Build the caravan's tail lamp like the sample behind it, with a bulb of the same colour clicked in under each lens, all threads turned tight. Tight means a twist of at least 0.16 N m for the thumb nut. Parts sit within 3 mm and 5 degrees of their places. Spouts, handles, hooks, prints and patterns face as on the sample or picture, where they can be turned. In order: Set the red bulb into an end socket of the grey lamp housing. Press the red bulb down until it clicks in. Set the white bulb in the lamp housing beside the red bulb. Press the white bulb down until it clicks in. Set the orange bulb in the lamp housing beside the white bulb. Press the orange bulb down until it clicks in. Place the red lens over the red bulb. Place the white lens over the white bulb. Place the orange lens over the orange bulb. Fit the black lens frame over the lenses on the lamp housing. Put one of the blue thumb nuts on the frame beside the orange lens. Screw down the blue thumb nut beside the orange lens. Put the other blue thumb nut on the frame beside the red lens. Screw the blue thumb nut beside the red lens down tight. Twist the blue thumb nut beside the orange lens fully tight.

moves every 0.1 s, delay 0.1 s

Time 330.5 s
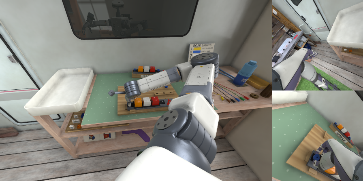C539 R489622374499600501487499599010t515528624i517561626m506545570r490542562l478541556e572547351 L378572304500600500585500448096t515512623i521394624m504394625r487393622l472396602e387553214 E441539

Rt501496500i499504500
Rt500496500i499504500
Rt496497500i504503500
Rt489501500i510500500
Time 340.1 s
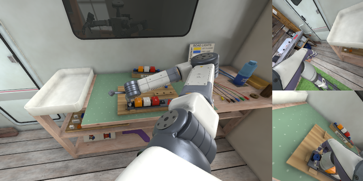C539 R489622374499600501487499599010t511528624i520561626m506545570r490542562l478541556e572547351 L378572304500600500585500448096t515512623i521394624m504394625r487393622l472396602e388553214 E441539

Rt503500500i498501500
Rt501496500i499504500
Rt500496500i500505500
Rt495497500i504503500
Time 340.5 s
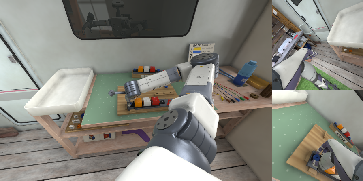C539 R489622374499600501487499599013t517526624i515563626m506545570r490542562l478541556e572547352 L378572304500600500585500448096t515512623i521394624m504394625r487393622l472396602e387553214 E441539

Rt489501500i510500500
Rt485505500i514495500
Rt487508500i512493500
Rt494508499i505492499
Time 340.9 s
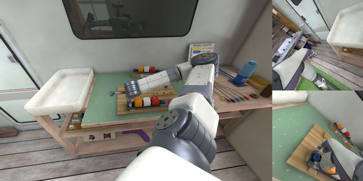C539 R489622374499600501487499599016t509524624i523565626m506545570r490542562l478541556e572547352 L378572304500600500585500448096t515512623i521394624m504394625r487393622l472396602e387553214 E441539

Rt503509499i498491498
Rt508511499i494490498
Rt509507500
Ri496495499
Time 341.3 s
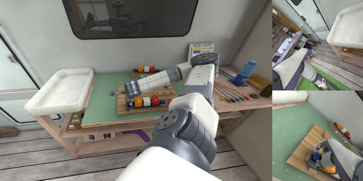C539 R489622373500600501487499599002t502532624i529555624m506545570r490542562l478541556e572547352 L378571304500600500585500448096t515512623i521394624m504394625r487393622l472396602e387553214 E441539

Rt509506499i496496498
Rt509506498i495496497
Rt510507498i494496497
Rt511507497i494495497
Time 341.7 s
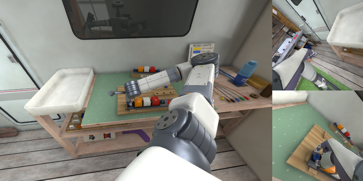C539 R489622374499600501487499599004t505531625i526556625m506545570r490542562l478541556e572547352 L378572304500600500585500448096t515512623i521394624m504394625r487393622l472396602e387553214 E441539

Rt511508497i494494497
Rt510509497i495493497
Rt508510497
Rt503500500i497501500
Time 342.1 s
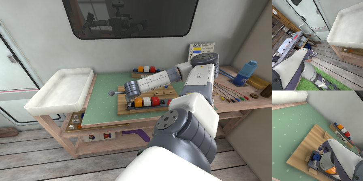C539 R489622374499600501487499599010t513528624i518561625m506545570r490542562l478541556e572547351 L378572304500600500585500448096t515512623i521394624m504394625r487393622l472396602e388553214 E441539

Rt502498500i498503500
Rt502496500i499505500
Rt499497500i502503500
Rt492499500i508501500
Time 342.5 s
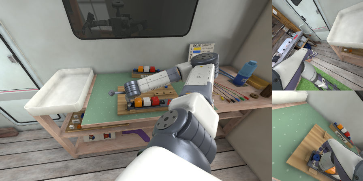C539 R489622374499600501487499599013t516526624i515564625m506545570r490542562l478541556e572547352 L378572304500600500585500448096t515512623i521394624m504394625r487393622l472396602e387553214 E441539

Rt486503500i513497500
Rt485507500i514493500
Rt491508500i508492500
Rt499509499i500491499
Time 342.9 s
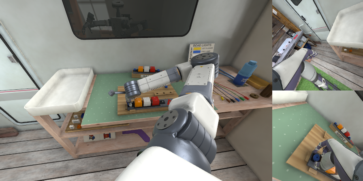C539 R489622374499600501487499599012t504526624i529563626m506545570r490542562l478541556e572547352 L378572304500600500585500448096t515512623i521394624m504394625r487393622l472396602e387553214 E441539

Rt506510499i494490498
Rt508511499i493490497
Rt509507499i496495498
Rt509506499i496496498
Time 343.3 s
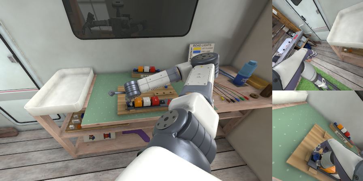C539 R489622373499600501487499599001t502533624i528554625m506545570r490542562l478541556e572547352 L378571304500600500585500448096t515512623i521394624m504394625r487393622l472396602e387553214 E441539

Rt510506499i496496498
Rt510506498i495496497
Rt510507498i494495497
Rt510508497i494494497
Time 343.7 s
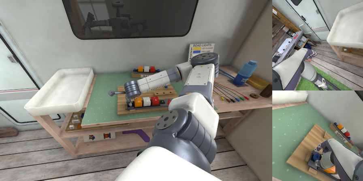C539 R489622374499600501487499599005t506530624i525557625m506545570r490542562l478541556e572547352 L378571304500600500585500448096t515512623i521394624m504394625r487393622l472396602e387553214 E441539

Rt510509497i495493497
Rt509510497i496492497
hold
Rt502498500i497502500
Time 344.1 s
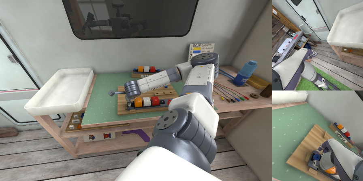C539 R489622374499600501487499599009t515528624i518561625m506545570r490542562l478541556e572547351 L378572304500600500585500448096t515512623i521394624m504394625r487393622l472396602e387553214 E441539

Rt501495500i499505500
Rt500495500
Rt494497500i505503500
Rt488502500i511499500
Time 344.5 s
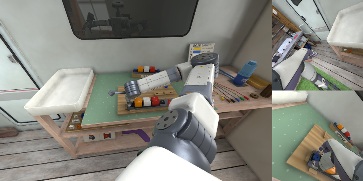C539 R489622374499600501487499599015t517524624i515565625m506545570r490542562l478541556e572547352 L378572304500600500585500448096t515512623i521394624m504394625r487393622l472396602e387553214 E441539

R500501500t484506500i514494500
Rt489508500i511492500
Rt496509500i504492500
Rt504510499i497491498
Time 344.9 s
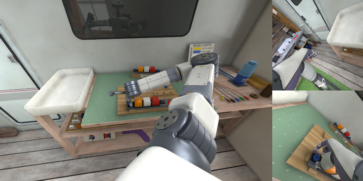C539 R489622374499600501487499599011t503527624i529562625m506545570r490542562l478541556e572547352 L378572304500600500585500448096t515512623i521394624m504394625r487393622l472396602e387553214 E441539

Rt508511498i493490497
Rt509507499i495493498
Ri496495498
Rt509506499i496495498
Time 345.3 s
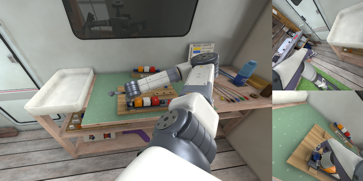C539 R489622373499600501487499599002t502532624i528555625m506545570r490542562l478541556e572547352 L378571304500600500585500448096t515512623i521394624m504394625r487393622l472396602e387553214 E441539

Rt510507499i495496498
Rt510507498i494495497
Rt510508497i493495497
Rt510508497i494493497
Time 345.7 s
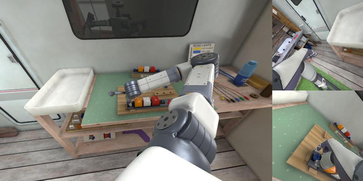C539 R489622374499600501487499599007t507530625i524558625m506545570r490542562l478541556e572547352 L378571304500600500585500448096t515512623i521394624m504394625r487393622l472396602e387553214 E441539

Rt509509497i495492497
Rt507510497
Rt503500500i498501500
Rt501497500i499504500
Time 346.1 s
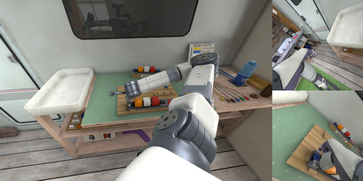C539 R489622374499600501487499599010t516528624i516561625m506545570r490542562l478541556e572547352 L378572304500600500585500448096t515512623i521394624m504394625r487393622l472396602e387553214 E441539

Rt501496500i499505500
Rt497497500i502504500
Rt490500500i508501500
Rt485504500i514496500
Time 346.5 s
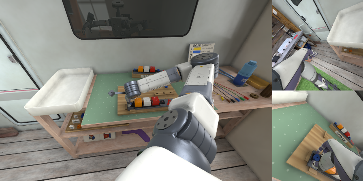C539 R489622374499600501487499599016t517524624i516566625m506545570r490542562l478541556e572547352 L378572304500600500585500448096t515512623i521394624m504394625r487393622l472396602e387553214 E441539

Rt485507500i513493500
Rt493508500i507492500
Rt501509499i499491499
Rt507511499i494490498
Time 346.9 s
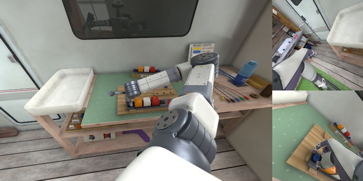C539 R489622374499600501487499599009t500528625i531561626m506545570r490542562l478541556e572547352 L378572304500600500585500448096t515512623i521394624m504394625r487393622l472396602e387553214 E441539

Rt508510498i494491497
Rt509507499i496495498
Rt509506499i496495498
Rt509506499i495496498
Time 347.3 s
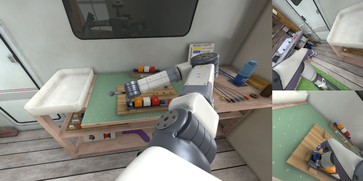C539 R489622373499600501487499599002t503532624i528555625m506545570r490542562l478541556e572547352 L378571304500600500585500448096t515512623i521394624m504394625r487393622l472396602e387553214 E441539

Rt510507498i494496497
Rt511507498i494495497
Rt511508497i494494497
Rt510509497i495492497
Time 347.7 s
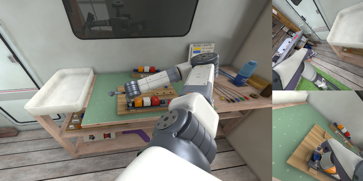C539 R489622374499600501487499599007t507530624i523559625m506545570r490542562l478541556e572547352 L378572304500600500585500448096t515512623i521394624m504394625r487393622l472396602e387553214 E441539

Rt509510497
Ri499491497
Rt502498500i498503500
Rt501496500i499505500
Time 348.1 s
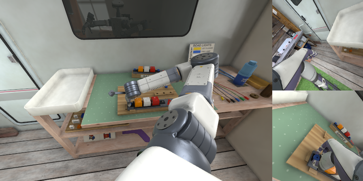C539 R489622374500600501487499599010t517528624i516561625m506545570r490542562l478541556e572547352 L378572304500600500585500448096t515512623i521394624m504394625r487393622l472396602e387553214 E441539

Rt499496500i500505500
Rt493498500i506502500
Rt487502500i512498500
Rt484507500i514494500
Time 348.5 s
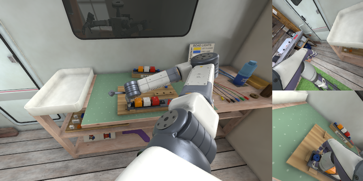C539 R489622374499600501487499599016t516524624i516566625m506545570r490542562l478541556e572547352 L378571304500600500585500448096t515512623i521394624m504394625r487393622l472396602e387553214 E441539

Rt489508500i509492500
Rt498509499i502492499
Rt506510499i496490498
Rt508511499i494490498
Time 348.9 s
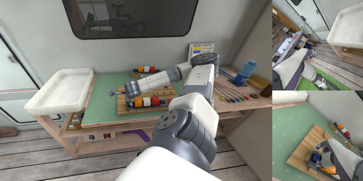C539 R489622374499600501487499599005t500531624i531558625m506545570r490542562l478541556e572547352 L378572304500600500585500448096t515512623i521394624m504394625r487393622l472396602e387553214 E441539

Rt509507500i496494499
Ri496495498
Rt509506499i495496498
Rt510506498i495496497
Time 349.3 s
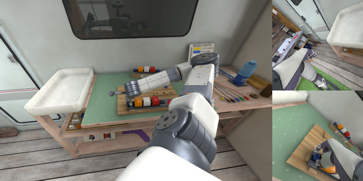C539 R489622373499600501487499599002t503532625i528554625m506545570r490542562l478541556e572547352 L378571304500600500585500448096t515512623i521394624m504394625r487393622l472396602e387553214 E441539

Rt511507497i494496497
Rt511508497i494495497
Rt511509497i494493497
Rt509510497i495492497
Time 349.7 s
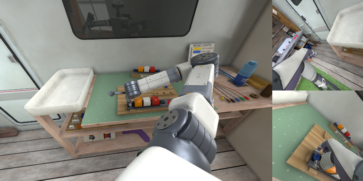C539 R489622374499600501487499599008t509529624i522560625m506545570r490542562l478541556e572547352 L378572304500600500585500448096t515512623i521394624m504394625r487393622l472396602e387553214 E441539

Rt507510497
Rt503500500i498501500
Rt501496500i499504500
Ri500505500
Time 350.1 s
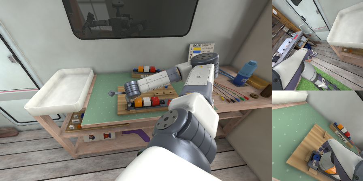C539 R489622374499600501487499599011t516527624i515562625m506545570r490542562l478541556e572547352 L378572304500600500585500448096t515512623i521394624m504394625r487393622l472396602e387553214 E441539

Rt496497500i504503500
Rt489501500i510500500
Rt485505500i514495500
Rt487508500i512493500
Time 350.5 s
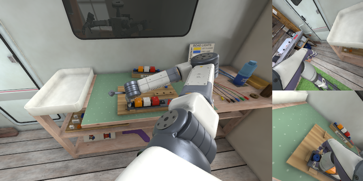C539 R489622374499600501487499599017t512524624i520566626m506545570r490542562l478541556e572547352 L378572304500600500585500448096t515512623i521394624m504394625r487393622l472396602e387553214 E441539

Rt495508499i505492499
Rt503509499i498491498
Rt508510499i494490498
Rt509507500
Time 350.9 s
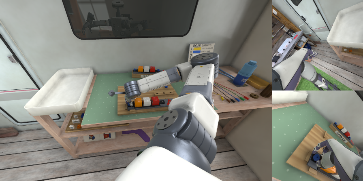C539 R489622374500600501487499599003t501532624i530556625m506545570r490542562l478541556e572547352 L378572304500600500585500448096t515512623i521394624m504394625r487393622l472396602e387553214 E441539

Ri496495499
Rt509506499i496495498
Rt509506498i495496497
Rt510506498i494496497
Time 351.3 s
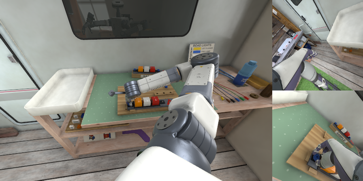C539 R489622374499600501487499599003t504532625i527555625m506545570r490542562l478541556e572547352 L378571304500600500585500448096t515512623i521394624m504394625r487393622l472396602e387553214 E441539

Rt511507498i494495497
Rt510508497i494494497
Rt510509497i495492497
Rt508510497
